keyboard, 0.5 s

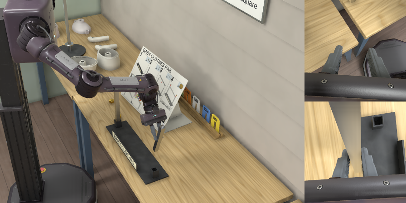R 32 1272 1579, 24 90 -36, -91 7 -42, 19. L -556 1254 2218, 63 77 -10, -15 -1 -99, 44. Base. Camera 1430, 0 56 83, 100 0 0

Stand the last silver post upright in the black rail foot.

R> a18 r37 s74 k20 q1 l6 x19
